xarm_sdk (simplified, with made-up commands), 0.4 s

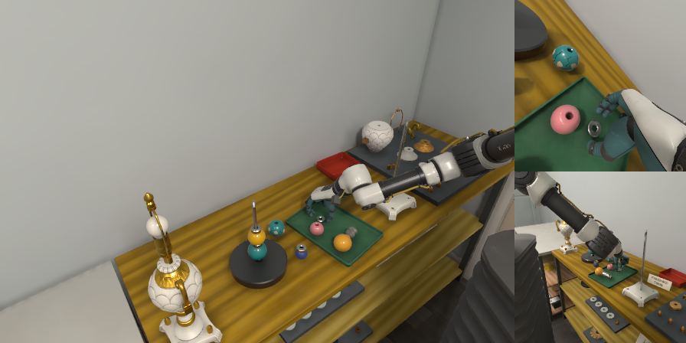R 329 -577 27, 0 0 -100, 76 -65 0, 48, tips 15 15 124, 24 78 126, 6 78 125, -10 40 66, -22 39 60. Base. Camera 578 289 855, -4 -82 -58, -99 9 -6
arm.set_servo_cartesian([329.1, -577.3, 27.4, 180.0, -0.3, 49.1])
arm.set_gripper_position(428)
arm.move_thumb(14.8, 14.9, 124.1)
arm.move_index(23.5, 78.0, 125.5)
arm.move_middle(6.0, 78.4, 125.3)
arm.move_ring(-9.7, 40.2, 66.0)
arm.move_little(-21.6, 39.3, 59.7)
base.move(0.0, 0.0, 0.0)

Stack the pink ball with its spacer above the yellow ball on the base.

arm.set_servo_cartesian([328.9, -576.2, 18.3, 179.9, -0.3, 49.1])
arm.set_gripper_position(425)
arm.move_thumb(14.9, 14.9, 124.1)
arm.move_index(23.5, 78.1, 125.5)
arm.move_middle(6.0, 78.5, 125.3)
arm.move_ring(-9.7, 40.2, 66.1)
arm.move_little(-21.4, 39.3, 59.7)
base.move(0.1, 0.0, 0.0)
